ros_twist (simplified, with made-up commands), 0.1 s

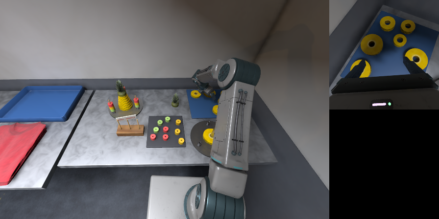R 723 -127 88, 31 -47 -83, -82 -57 1, 110. Base. Camera 2 153 715, 66 3 -75, 4 -100 0

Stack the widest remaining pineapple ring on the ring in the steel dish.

twist: {linear: {x: 0.132, y: -0.067, z: 0.005}, angular: {x: 0.00, y: -0.06, z: 0.70}}
gripper: {position: 0.110}
cmd_vel: {linear: {x: 0.000, y: 0.000}, angular: {z: 0.00}}
